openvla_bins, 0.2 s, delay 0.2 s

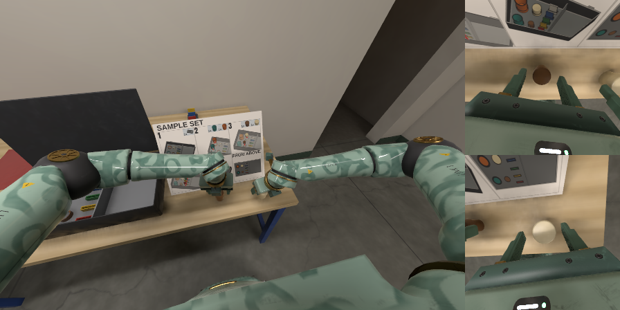R 121 134 624, -11 40 91, 94 -26 23, 72. L -54 143 612, 0 53 85, 100 1 0, 63. Base. Head -12 48. Camera 610, 0 -67 -74

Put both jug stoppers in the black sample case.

128 131 132 128 128 128 167 128 132 131 128 128 128 145 128 128 128 128 128
